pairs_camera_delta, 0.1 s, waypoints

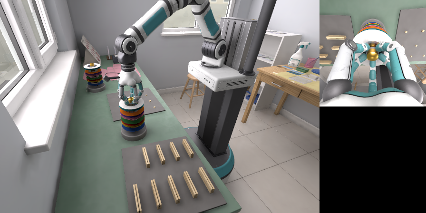R -139 -34 780, -2 84 54, 59 -42 68, 33, tips 0 -26 146, 24 -7 146, 14 19 146, -14 19 145, -24 -8 146. Base. Camera 606, 2 -84 -54

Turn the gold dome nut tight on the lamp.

position x=+0 y=-1 z=-1 rotation rx=+0.1 ry=-1.2 rz=-0.8 grip=+3 thumb thumb_x=+0 thumb_y=+0 thumb_z=+0 index index_x=+1 index_y=+0 index_z=+0 middle middle_x=+2 middle_y=+3 middle_z=+0 ring ring_x=-2 ring_y=+2 ring_z=+1 little little_x=-1 little_y=-1 little_z=+0 | base forward=+0 left=+0 turn_left=+0.0
